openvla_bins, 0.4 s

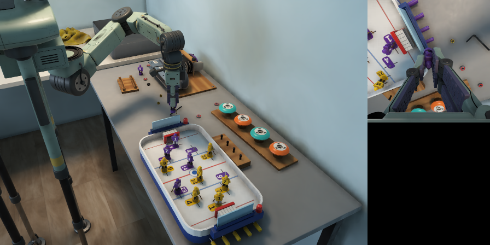R -43 -85 1262, -1 81 59, -2 -59 81, 12. Base. Camera 1608, 0 -81 -59

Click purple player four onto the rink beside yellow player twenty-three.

168 169 81 127 128 128 0 128 128 128
